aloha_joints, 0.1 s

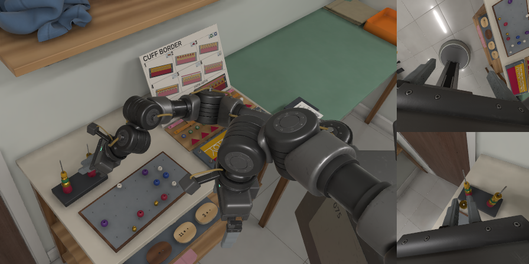R joints 67 43 -52 88 -71 -47 -61, 712 -371 184, 69 -11 -72, -16 -99 0, 18. L joints 156 -8 -116 95 -41 61 -154, 382 -56 446, 0 0 -100, 0 -100 0, 110. Torso joints 753. Base. Camera 536 291 1060, -15 -67 -73, -99 9 12
[2.716, -0.131, -2.024, 1.665, -0.712, 1.059, -2.691, 1.00, 1.164, 0.753, -0.911, 1.535, -1.233, -0.825, -1.073, 0.16, 0.753, 0.000, 0.000, 0.000]

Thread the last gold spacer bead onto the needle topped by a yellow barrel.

[2.716, -0.131, -2.024, 1.664, -0.712, 1.060, -2.691, 1.00, 1.235, 0.715, -0.917, 1.377, -1.182, -0.802, -1.181, 0.11, 0.753, 0.000, 0.000, 0.000]
